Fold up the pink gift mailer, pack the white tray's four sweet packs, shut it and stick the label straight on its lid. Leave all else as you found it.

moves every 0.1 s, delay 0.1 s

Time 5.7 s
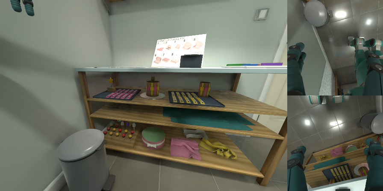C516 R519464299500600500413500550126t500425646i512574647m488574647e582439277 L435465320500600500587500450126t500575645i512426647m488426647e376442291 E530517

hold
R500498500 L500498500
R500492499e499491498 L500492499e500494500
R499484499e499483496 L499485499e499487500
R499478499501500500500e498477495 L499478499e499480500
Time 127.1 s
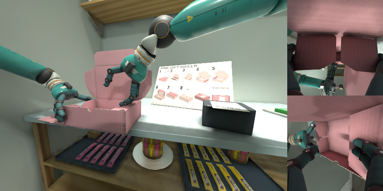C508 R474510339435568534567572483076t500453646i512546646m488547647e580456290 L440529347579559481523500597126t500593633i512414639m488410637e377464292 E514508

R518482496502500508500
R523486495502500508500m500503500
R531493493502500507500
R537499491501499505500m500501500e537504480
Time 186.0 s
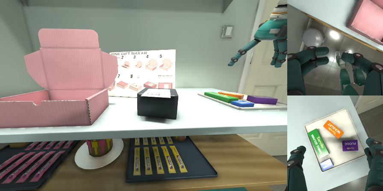C514 R609492361509589545597502475126t500425645i512574646m488574646e630464269 L396488278503598517589490545024t500521630i512480631m488480631e372437197 E473514

hold
hold
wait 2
R496502502497498500500t500502500i500498500m500497500
R492504505495495500500t500505502i500496502m500496502
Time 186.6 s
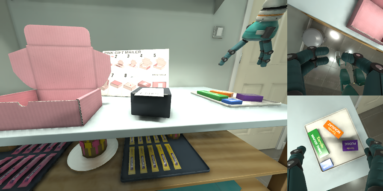C514 R607492363508589544597502477126t500425645i512574646m488574646e629463273 L396488276503598517588490546024t500521630i512480631m488480631e372437195 E472514

R491505506494494500500t500517505i500487504m500487504
R490505506494494500500t500505500i500495500m500495500
R490505506494494499500i500498499m500498499
R491505506493494499500t500496497i500501498m500501498
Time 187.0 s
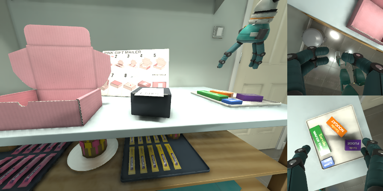C514 R603494365505592538599501484112t500436649i512565649m488565649e627461277 L396488276503598517588490546024t500521630i512480631m488480631e372437195 E472514

R491505506493494500500t500500499i500499499m500499499
R491505506494494500500t500503499i500497499m500497499
R491505505494494500500t500505499i500497499m500496499
R491505505494494500500i500496500m500496500
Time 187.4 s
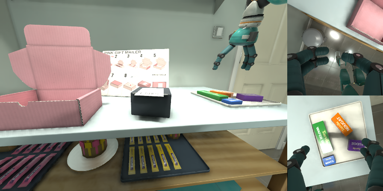C514 R599496368503596529600499493113t500434646i512565647m488564647e625457283 L396488276503598517588490546024t500521630i512480631m488480631e372437195 E472514

R490505506494494500500t500503500i500495500m500495500
R490504506494494499500t500506500i500495500m500495500
R490505506494494499500t500502500i500495500m500495500
R490505506493494500500t500506500i500495500m500495500
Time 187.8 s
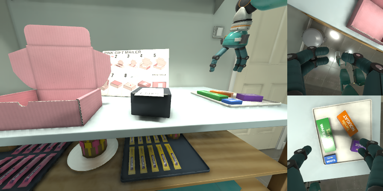C514 R594499370501598519600498503101t500441645i512559647m488558647e621453292 L396488276503598517588490546024t500521630i512480631m488480631e372437195 E472514

R491505506493495500500t500507500i500495500m500495500
R491505506494495500500t500506500i500495500m500495500
R491505506494494500500t500507500i500495500m500495500
R490505506494494500500t500504500i500495500m500495500
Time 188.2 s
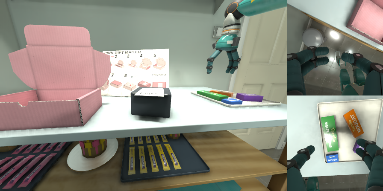C514 R591501372500599510599499511090t500446645i512554647m488553647e617451297 L396488276503598517588490546024t500521630i512480631m488480631e372437195 E472514

R490505506494494499500t500506500i500495500m500495500
R491505505494494499500t500501500i500495500m500495500
R495503503t500501500i500495500m500496500
R498501501t500501500
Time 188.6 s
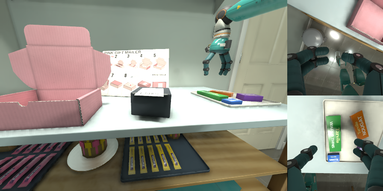C514 R586503374500600500598500520079t500451645i512548646m488547646e611448304 L396488276503598517588490546024t500521630i512480631m488480631e372437195 E472514

Rt500502500i500498500
Rt500505500i500495500m500494500
R500502500t500502500i500498500m500497500
R500514501t500503500i500497500m500497500
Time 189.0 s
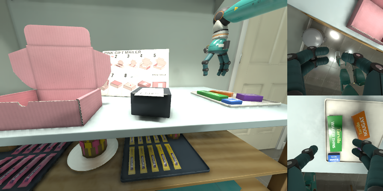C514 R586503375500600500598500520072t500454645i512543646m488543646e611449304 L396488276503598517588490546024t500521630i512480631m488480631e372437195 E472514

R501528501499501500500t500509500i500492500m500493500
R501534500t500502500i500499500m500499500
R500533500500501501500t500507500i500494500m500494500
R500530500t500499500i500502500m500501500
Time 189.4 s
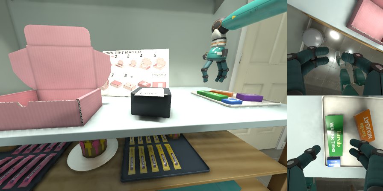C514 R586515375500600499598500520063t500459645i512539647m488539647e611450305 L396488276503598517588490546024t500521630i512480631m488480631e372437195 E472514

R500527500i500501500
R500524500
R500522500
R500513500m500501500
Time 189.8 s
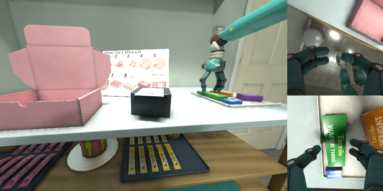C514 R587526375500600500598500519063t500459645i512540647m488539647e610450307 L396488276503598517588490546024t500521630i512480631m488480631e372437195 E472514

R500504500
R500500500
Rm500499500
Rt500505500i500496500m500496500
Rt500503500i500497500m500497500
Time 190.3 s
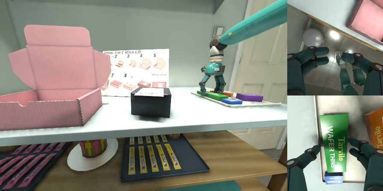C514 R586528375500600500598500519063t500460645i512539647m488539647e610451307 L396488276503598517588490546024t500521630i512480631m488480631e372437195 E472514

Rt500504500
Rt500510498i500492499m500492499
Rt500503500i500497500m500497500
Rt500508499i500493499m500493499
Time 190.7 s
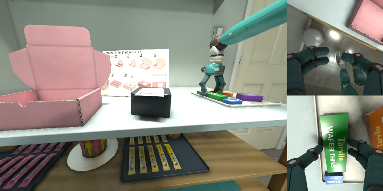C514 R586528375500600500598500519051t500467645i512534646m488534646e610451307 L396488276503598517588490546024t500521630i512480631m488480631e372437195 E472514

Rt500498501i500500501m500500501
Rt500499501i500497501m500497501
Rt500505500i500496500m500496500
Rt500513497i500491498m500491498
Rt500518495i500488497m500488497
hold
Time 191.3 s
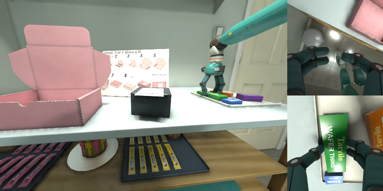C514 R587528375500600500598500519045t500469645i512531646m488531646e610451307 L396488276503598517588490546024t500521630i512480631m488480631e372437195 E472514

Ri500488497m500488497
Rt500517496i500486497m500486497
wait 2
R500481499
R500462497
R501453496
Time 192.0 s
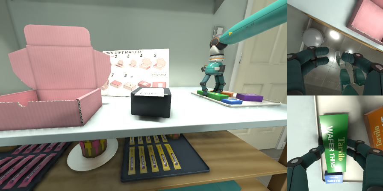C514 R586523375500600500598500519044t500470645i512531646m488531646e611450305 L396488276503598517588490546024t500521630i512480631m488480631e372437195 E472514

R500455496
R496458495
R490463493500501499500
R481472490500505499500
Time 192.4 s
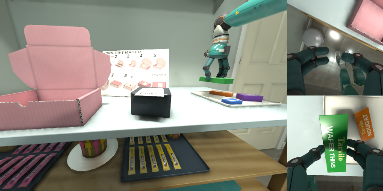C514 R585504372500600500598500519044t500470645i512531646m488531646e613449303 L396488276503598517588490546024t500521630i512480631m488480631e372437195 E472514

R473481487499510500500
R463490484499513500500
R456497481500515500500
R451501480500515500500
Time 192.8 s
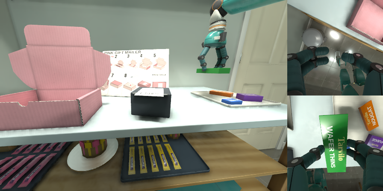C514 R572497366500600500600500504044t500470645i512531646m488531646e611448304 L396488276503598517588490546024t500521630i512480631m488480631e372437195 E472514

R450502479500516500500
R450501479500516500500e486491511
R450501479500516501500
R447500478500517501500
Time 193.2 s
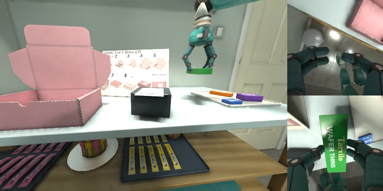C514 R552498358501600501598500481044t500470645i512531646m488531646e606445309 L396488276503598517588490546024t500521630i512480631m488480631e372437195 E472514

R448502478499516500500
R450502479499516500500
R450501479500516501500e470486517
R451501479500516501500
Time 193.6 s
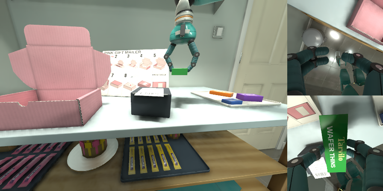C514 R529499349501600500591499458044t500470645i512531646m488531646e594439317 L396488276503599517588490546024t500521630i512480631m488480631e372437195 E472514

R451501479500516501500
R450501479500516500500
R450501479500515500500e458486513
R450501479500515501500e456486510
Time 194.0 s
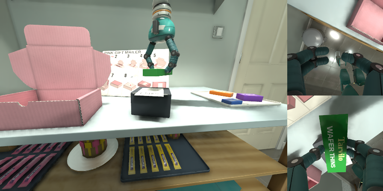C514 R508499340501600500579500438044t500470645i512531646m488531646e577434324 L396488276503599517588490546024t500521630i512480631m488480631e372437195 E472514

R450501479500516501500e455488508
R450501480500516501500e452489506
R451501480500516500500e451491503
R451501479500516500500e451492500
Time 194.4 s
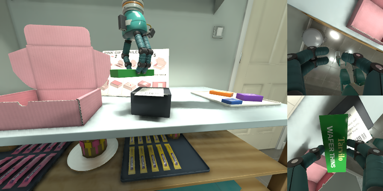C514 R486500331500600500562500422044t500470645i512531646m488531646e556429326 L396488276503598517588490546024t500521630i512480631m488480631e372437195 E472514

R450501479500516501500e451494497
R450500479500515501500e451494493
R451502479500515501500
R450501479500515501500
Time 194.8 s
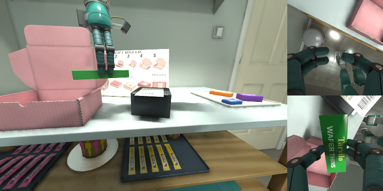C514 R465500322501600500543500410044t500470645i512531646m488531646e534427324 L396489276503599517588490546024t500521630i512480631m488480631e372437195 E472514

R450501479500516501500
R452501480500516500500
R454502482500515500500
R459506490500512501500
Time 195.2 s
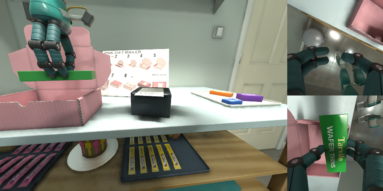C514 R446501314501600500523500403044t500470645i512531646m488531646e519428319 L396488276503599517588490546024t500521630i512480631m488480631e372437195 E472514

R465512500500508501500
R472517511
R477522519
R482524520
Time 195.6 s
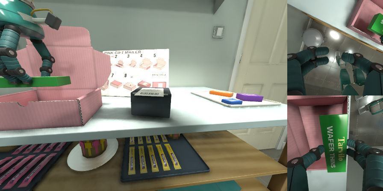C514 R429506315500600499510499401044t500470645i512531646m488531646e501437313 L396488276503598517588490546024t500521630i512480631m488480631e372437195 E472514

R488525516
R494526509
R498528504
R499529501
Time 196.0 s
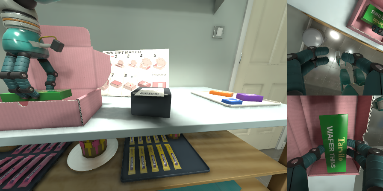C514 R425518320500600499511499401044t500470645i512531646m488531646e497446313 L396488276503598517588490546024t500521630i512480631m488480631e372437195 E472514

R500527501
R500517500
R500506500
hold
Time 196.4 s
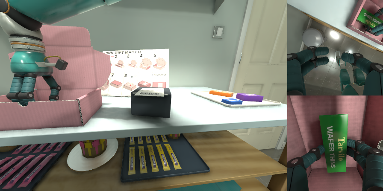C514 R425527321500600500511500401044t500470645i512531646m488531646e496450314 L396488276503598517588490546024t500521630i512480631m488480631e372437195 E472514

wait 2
R500501500
R500503500
R500505500
R500505500
